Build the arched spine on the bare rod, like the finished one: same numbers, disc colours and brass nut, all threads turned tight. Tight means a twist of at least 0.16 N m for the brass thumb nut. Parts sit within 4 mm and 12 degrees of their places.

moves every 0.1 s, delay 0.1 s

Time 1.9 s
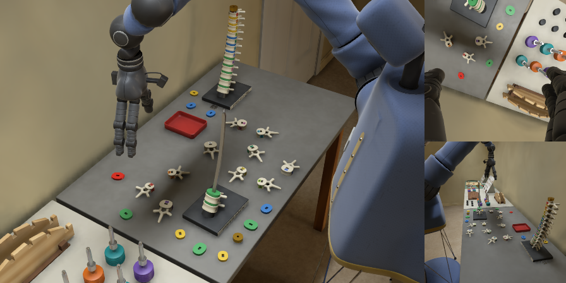C539 R455709525501600499477499403152t500408677i515590678m485590678e530605606

R501499499
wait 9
B496499501
B485498505
B472497509
B460495513
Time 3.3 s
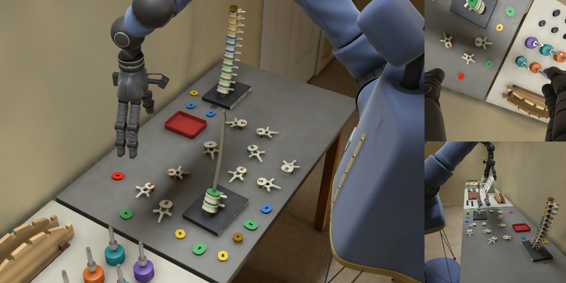C539 R457710524501600499478499403152t500408677i515590678m485590678e533605606

B450493516
B444492518
B441491518
B443492518
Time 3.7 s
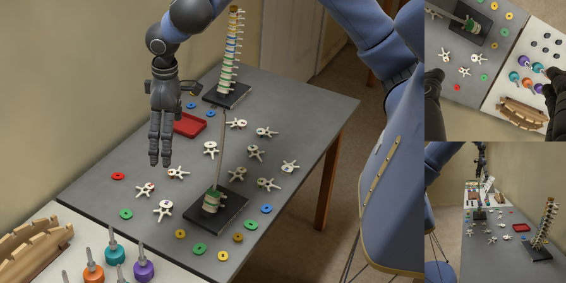C539 R479708514501600499482499402152t500408677i515590678m485590678e550605599

B448493516
B457494513
B468495510
B482498506
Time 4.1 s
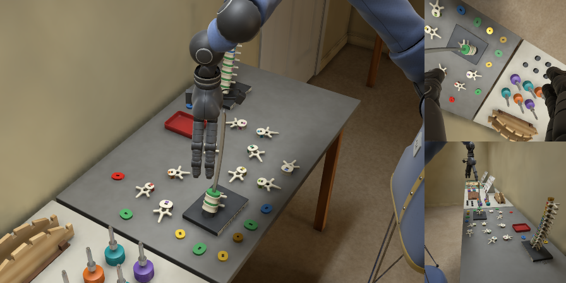C539 R502709505501600499487500401152t500408677i515590678m485590678e568605593

hold
hold
hold
hold
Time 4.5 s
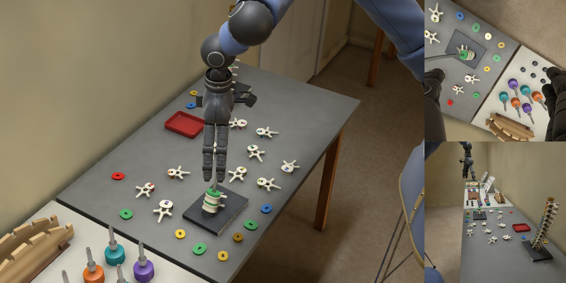C539 R505709503501600499488500401152t500408677i515590678m485590678e571606592

hold
hold
hold
hold
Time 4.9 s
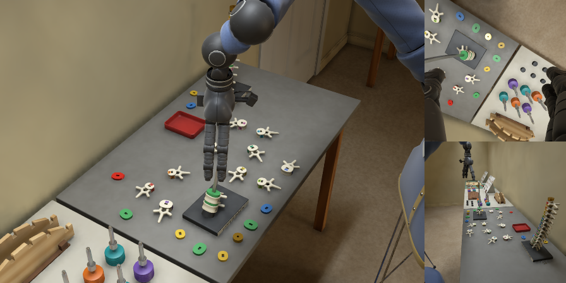C539 R506709503501600499488499401152t500408677i515590678m485590678e571605592

hold
hold
R501497499
R501493499e498496500
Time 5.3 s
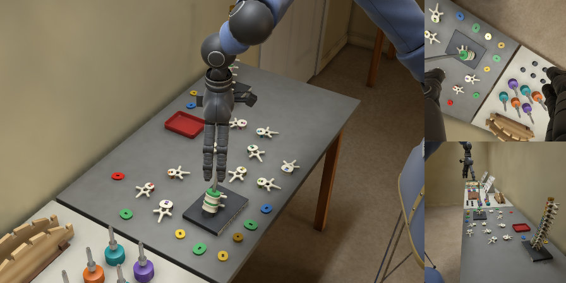C539 R506709503501600499488499401152t500408677i515590678m485590678e571605592

R501486499e498488500
R501479498e498482499
R501474498e500480499
R501474499e500480499
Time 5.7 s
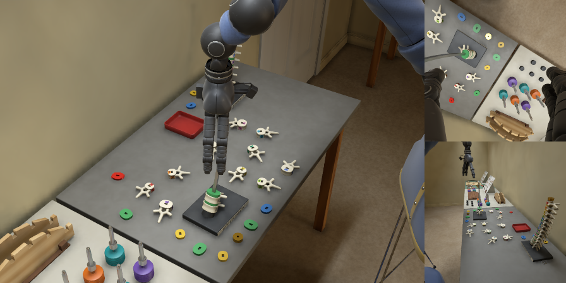C539 R505702503501600499488499401152t500408677i515590678m485590678e572600592

R501478499e499481500
R501479499e498481500
R501479499e498481500
R501479499e498481500
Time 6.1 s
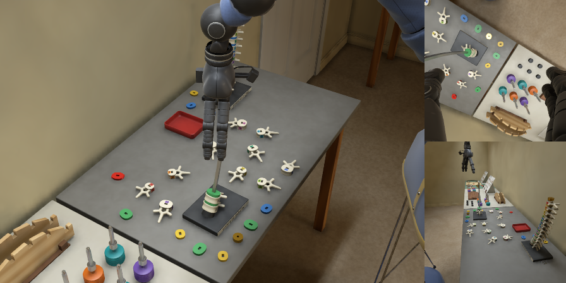C539 R505692503501600499488499401152t500408677i515590678m485590678e572590592

R501479499e498482500
R501479499e498482500
R501480498e498482500
R501482498e497483500
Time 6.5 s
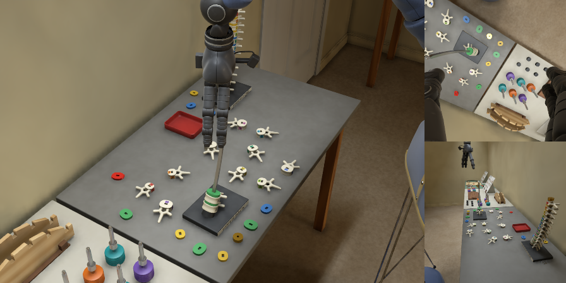C539 R505683503501600499488499401152t500408677i515590678m485590678e572581592

R501488499e495487500
hold
hold
hold
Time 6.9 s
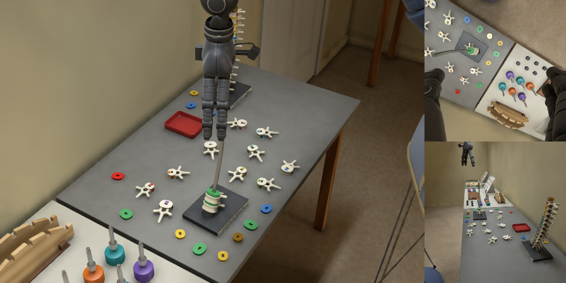C539 R505679503501600499488500401152t500408677i515590678m485590678e571575592

R502497498
hold
R502499500t500505500i500495500m500495500
R501503506500502500500t500512500i500488500m500488500
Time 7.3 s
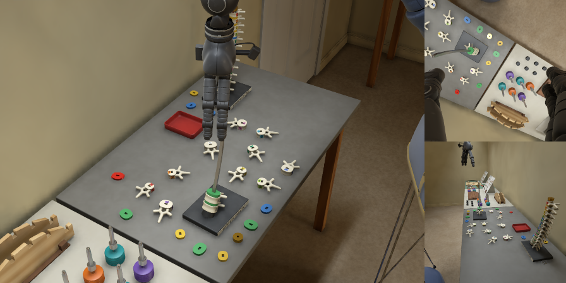C539 R506679503501600499488499401152t500408677i515590678m485590678e571575592

R501509515500505501500
R501518528500508502500t500510499i500490499m500490499
R500525540500511502500t500508499i500490499m500490499e498516540
R500529546499514503500t500507500i500489500m500489500e499518545
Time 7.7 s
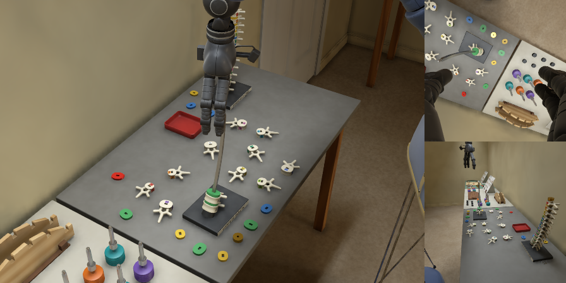C539 R506685512499600499479499402132t500422677i515576678m485576678e571578600

R501530547500515503500t500506500i500488500m500488500e501520546
R501531548500514503500t500506500i500487500m500487500e502521544
R501531548500514503500t500507500i500488500m500488500e504521542
R501530548501514503500t500508500i500488500m500488500e505521540
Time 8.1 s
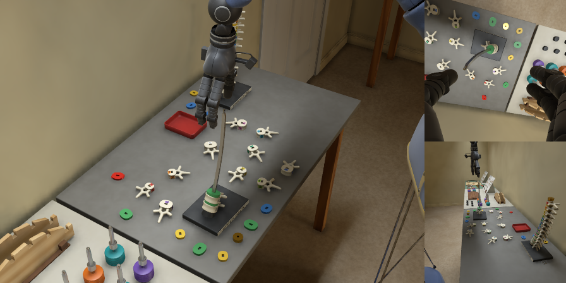C539 R506700534495600499458497409109t500430677i515562678m485562678e572586620

R501532549501514503500t500508500i500488500m500488500e505522538
R500532549501515503500t500509500i500488497m500488497e506522536
R501530547501515502500t500509500i500488492m500488492e507522534
R501531545501514502500t500510500i500488486m500488486e506523531
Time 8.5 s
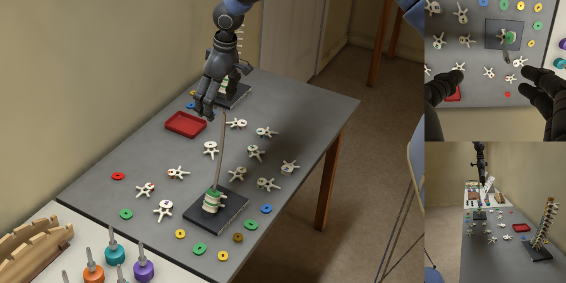C539 R506714557491600502438496421085t500440677i515547677m485547677e575595638

R501532543502513503500t500510500i500495493m500495493e506523529
R501533540502513503500t500510497i500496493m500496493e504523525
R501534537502513502500t500512490i500498496m500498496e502524522
R500534534502513502500t500512485e501523519
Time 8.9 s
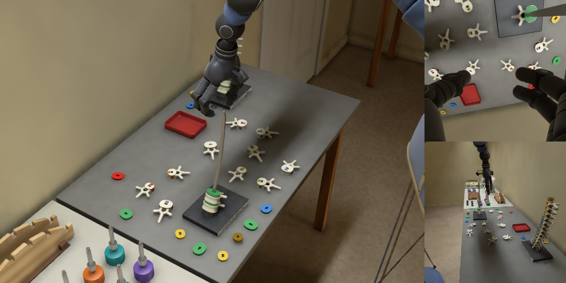C539 R506730576489599506424495436063t500452675i515538666m485538666e579605651

R500536531502513503500t500509494i500498499m500498499e500524517
R500536528502512503500t500506501i500495498m500495498e498524515
R501535526502511502500t500499501i500500499m500500499e497524513
R501535524502511502500t500500496i500501500m500501500e496523510
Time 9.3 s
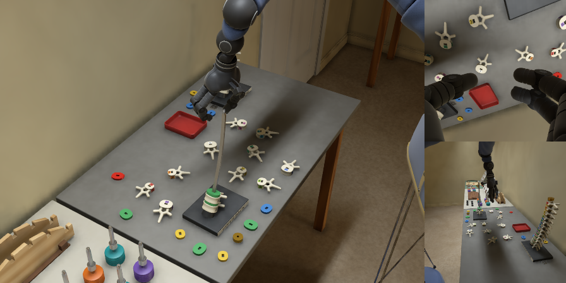C539 R506746590487599510413494451048t500463668i515534662m485534662e579615658

R501536521502511502500t500502497i500499500m500499500e494524508
R500536519502511502500t500499497i500502500m500502500e493524507
R500536518502510502500t500499497i500501500m500501500e494535512
R501536518502510502500t500499497e496542516
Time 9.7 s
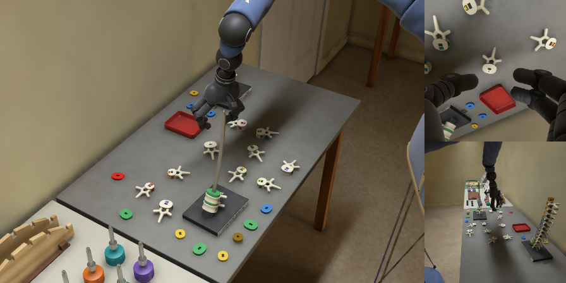C539 R506763600487598515406493466049t500463663i515535662m485535662e576625661

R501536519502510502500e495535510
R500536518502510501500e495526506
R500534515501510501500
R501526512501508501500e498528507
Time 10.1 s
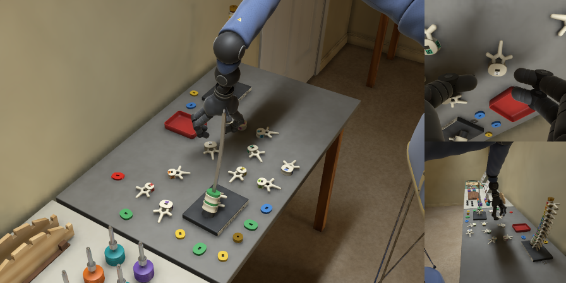C539 R507780609489597519402492481050t500463661i515536662m485536662e574639665

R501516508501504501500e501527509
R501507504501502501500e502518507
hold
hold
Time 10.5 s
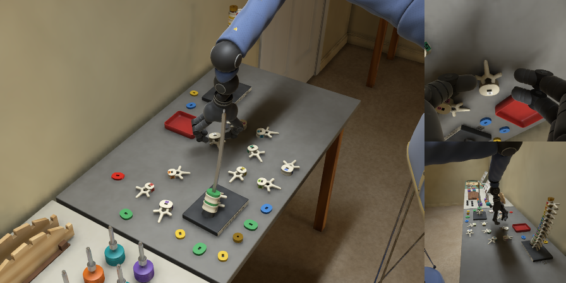C539 R507787612489597521401492488050t500463661i515536662m485536662e574649668

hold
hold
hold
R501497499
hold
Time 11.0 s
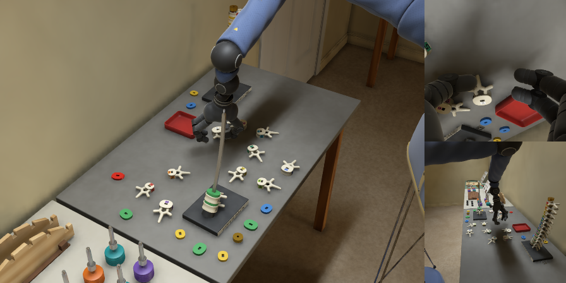C539 R507787612489597521401492488050t500463661i515536662m485536662e574649668

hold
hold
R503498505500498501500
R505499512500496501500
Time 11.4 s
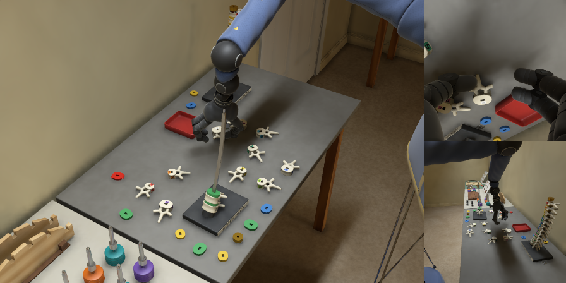C539 R507786612489597521401492488050t500463661i515536662m485536662e574649668

R509499522500494502500
R512499530499493502500
R513499534499492503500e543516537
R512499533500491503500e543521535
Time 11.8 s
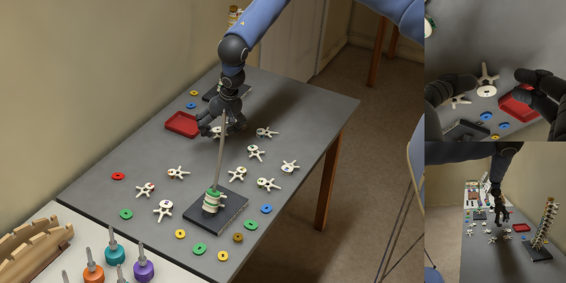C539 R510786621485597520403489479050t500463661i515536662m485536662e584650677

R510499525500493502500e535514526
R506498515500496501500
R503498506
R501498501
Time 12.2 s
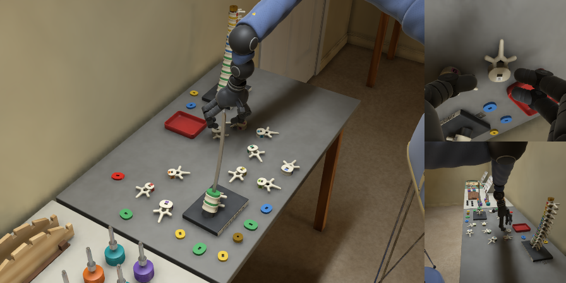C539 R514786633480596517406486469050t500463661i515536662m485536662e598655688

hold
hold
R498504500
R494509500
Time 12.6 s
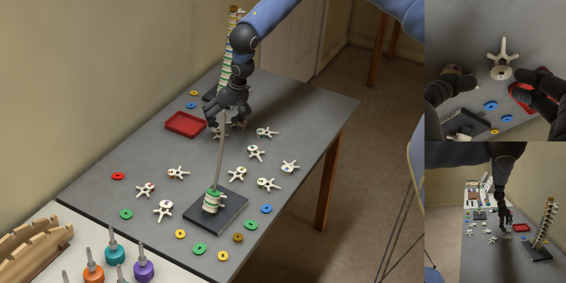C539 R514786633480596517406486469050t500463661i515536662m485536662e599655688

R491514501500501500500
R490518502
R493519503500501501500e498518501
R496516502e501522503
